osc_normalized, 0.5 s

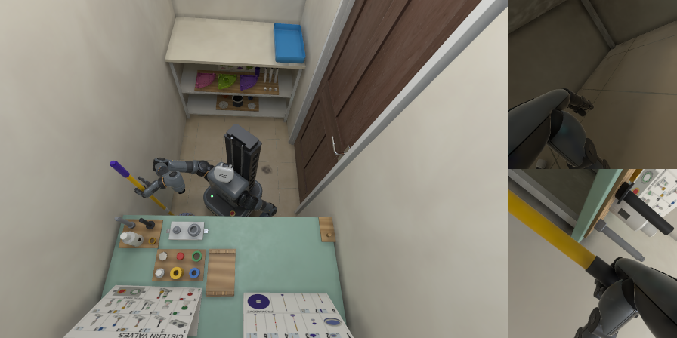R 490 -259 914, 38 -92 -3, 92 38 -2, 33, tips 17 -10 123, 24 40 67, 6 39 66, -13 36 60. L 416 373 107, 15 1 -99, -98 -10 -15, 96, tips 16 13 122, 29 -106 124, 6 -107 125, -13 -40 68. Base. Camera 461 455 2051, -38 -23 -90, -62 78 6

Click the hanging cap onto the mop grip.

[0.000, 0.000, 0.000, 0.000, 0.000, 0.000, 0.28, 0.000, 0.000, 0.000, 0.000, 0.000, 0.000, 0.000, 0.000, 0.000, 0.000, 0.000, 0.000, 0.115, 0.417, -0.040, -0.021, 0.022, 0.474, -0.37, 0.000, -0.111, 0.009, -0.015, 0.137, 0.007, 0.000, 0.133, -0.001, 0.000, 0.000, 0.000, 0.000, 0.000, 0.000]
